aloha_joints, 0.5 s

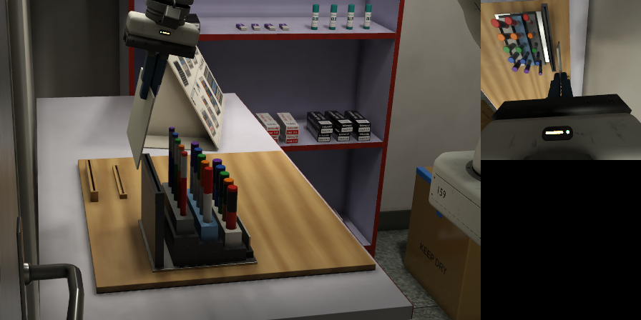R joints 13 31 86 0 50 78, 676 -143 271, 21 -5 -98, 98 -2 21, 2. Torso joints 554. Base. Camera 865 1089 630, -26 -90 -36, -97 26 4
[0.229, 0.546, 1.506, 0.004, 0.876, 1.361, 0.02, 0.554, 0.000, 0.000, 0.000]

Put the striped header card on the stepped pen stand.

[0.113, 0.448, 1.673, -0.032, 0.777, 1.500, 0.00, 0.554, 0.000, 0.000, 0.000]
